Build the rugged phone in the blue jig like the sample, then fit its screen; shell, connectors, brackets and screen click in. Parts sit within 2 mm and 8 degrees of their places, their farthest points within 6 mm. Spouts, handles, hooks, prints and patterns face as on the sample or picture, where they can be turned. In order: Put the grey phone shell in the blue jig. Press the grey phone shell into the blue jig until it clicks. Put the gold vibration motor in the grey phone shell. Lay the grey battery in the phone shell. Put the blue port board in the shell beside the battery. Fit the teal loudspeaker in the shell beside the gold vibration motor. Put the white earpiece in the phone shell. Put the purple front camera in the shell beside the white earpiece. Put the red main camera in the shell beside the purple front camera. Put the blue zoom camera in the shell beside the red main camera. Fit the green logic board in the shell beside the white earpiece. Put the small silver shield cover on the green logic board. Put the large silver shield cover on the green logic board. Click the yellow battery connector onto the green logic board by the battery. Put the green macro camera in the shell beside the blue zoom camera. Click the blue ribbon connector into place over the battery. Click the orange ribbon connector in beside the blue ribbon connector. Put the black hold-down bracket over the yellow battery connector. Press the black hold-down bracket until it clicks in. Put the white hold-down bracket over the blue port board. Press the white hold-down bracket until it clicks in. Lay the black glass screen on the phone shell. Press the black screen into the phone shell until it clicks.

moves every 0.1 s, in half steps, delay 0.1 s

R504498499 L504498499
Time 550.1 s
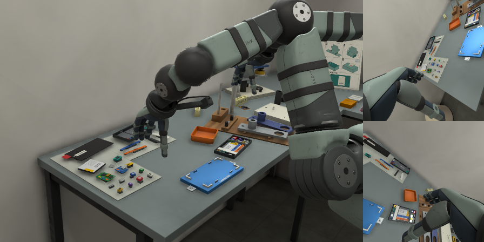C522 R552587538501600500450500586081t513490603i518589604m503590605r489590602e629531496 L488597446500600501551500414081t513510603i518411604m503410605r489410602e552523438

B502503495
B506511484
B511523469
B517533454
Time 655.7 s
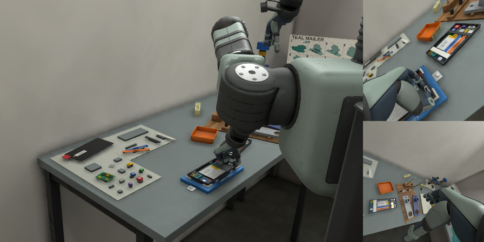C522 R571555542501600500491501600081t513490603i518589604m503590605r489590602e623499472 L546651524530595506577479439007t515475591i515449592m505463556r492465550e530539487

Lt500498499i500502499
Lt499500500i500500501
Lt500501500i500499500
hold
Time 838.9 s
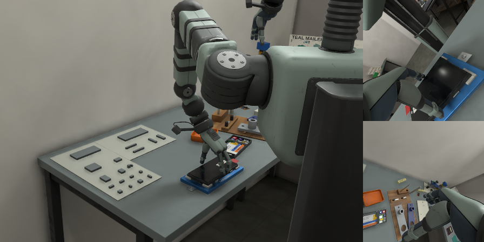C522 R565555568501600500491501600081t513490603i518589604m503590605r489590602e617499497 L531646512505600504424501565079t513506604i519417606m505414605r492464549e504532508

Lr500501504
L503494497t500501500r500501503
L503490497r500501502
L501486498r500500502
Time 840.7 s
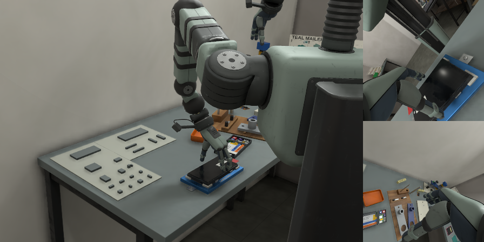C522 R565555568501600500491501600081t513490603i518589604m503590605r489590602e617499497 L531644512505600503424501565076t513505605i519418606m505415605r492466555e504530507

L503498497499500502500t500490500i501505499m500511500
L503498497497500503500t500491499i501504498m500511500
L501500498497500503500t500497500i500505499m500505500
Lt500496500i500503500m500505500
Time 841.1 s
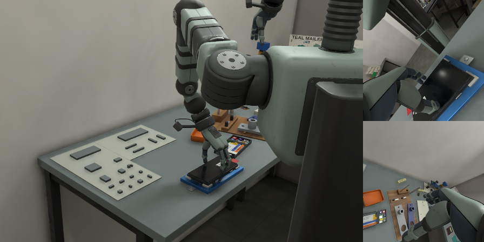C522 R565555568501600500491501600081t513490603i518589604m503590605r489590602e617499497 L531644512503600501424501565054t513493605i520425606m505428605r492466555e505531508

L501500498499500502500t500496500i500505500
L503500497497500505500i500505500
L503500497
L501504498t500491499i500503500m500506499r500500499
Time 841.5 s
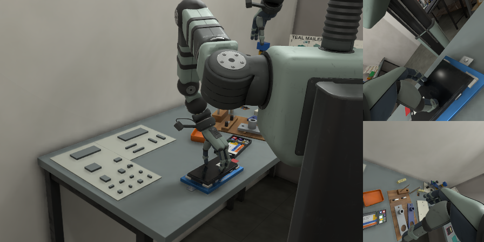C522 R565555568501600500491501600081t513490603i518589604m503590605r489590602e617499497 L531645512500600499424501565045t513489605i520431605m505432605r492466555e507531508

L500510498t499500500i500501500m500501500r500501500
L498508500t500502500
L498508500r500500501
L496514501t500504500m500498500
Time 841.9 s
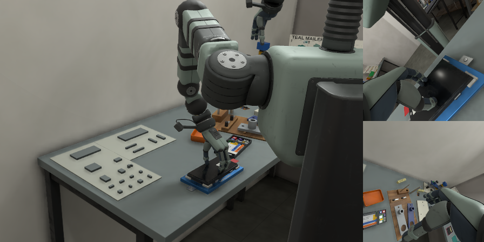C522 R565555567501600500491500600081t513490603i518589604m503590605r489590602e617499497 L531645512501600499424501565040t513486604i520432605m505434605r492467555e507532508

L496518501t500505500
L496522501
L494524501t500506501m501498501
hold
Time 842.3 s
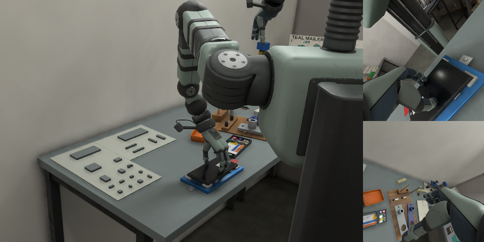C522 R565555567501600500491500600081t513490603i518589604m503590605r489590602e617499498 L531646512501600499424501565041t513487604i520432605m505433605r492466556e506533509

L494526501t499506501m501497501
Lt499507501
hold
L494524501t498509501i499499500m500496501
L494512501t498514500i499495500m500491501
L494498501t498519499i498490500m500486500
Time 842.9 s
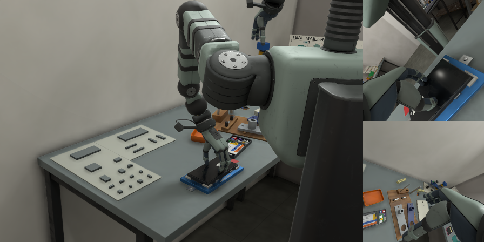C522 R565555567501600500491500600081t513490603i518589604m503590605r489590602e617499498 L531646512500600499424501565042t513487604i520432605m505433605r492466556e507533509

L496476499t499522498i499486500m500482500
L501452496t500509499m500485499
L504442493500500500500t501499501i501497500m500497500
L504446493t501494501m500504500
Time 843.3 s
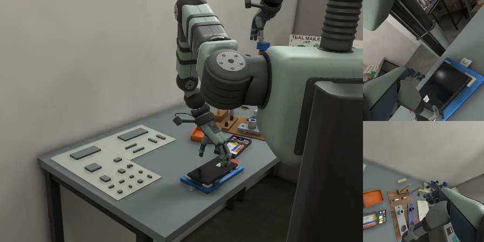C522 R564555568501600499491501600081t513490603i518589604m503590605r489590602e617499497 L530639513500600499424501565079t512508603i519418605m506414605r492466556e506527507

L503458497
L500472502i500501500
L500486500
hold
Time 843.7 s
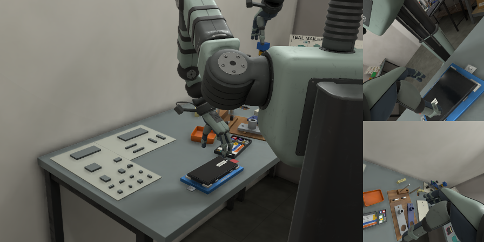C522 R565555568501600500491500600081t513490603i518589604m503590605r489590602e617499497 L530631512500600499424501565070t513502604i520419605m505419605r492466556e506520503

L501498498
hold
hold
hold
